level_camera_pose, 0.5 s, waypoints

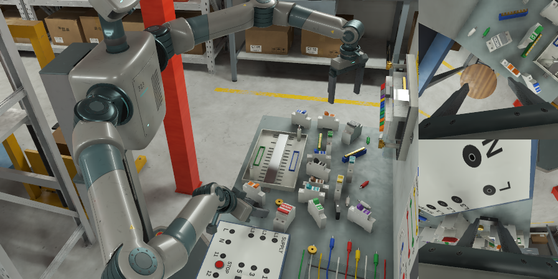R 63 953 876, 53 71 47, -66 -1 75, 51. L 447 865 1355, 0 100 0, -90 0 -44, 114. Base. Camera 977, -6 61 79, 100 9 0
R516738469553571547434499575051 L612716589500600500410500456114 B500500500

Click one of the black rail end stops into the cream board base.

R512733468529591530429500570038
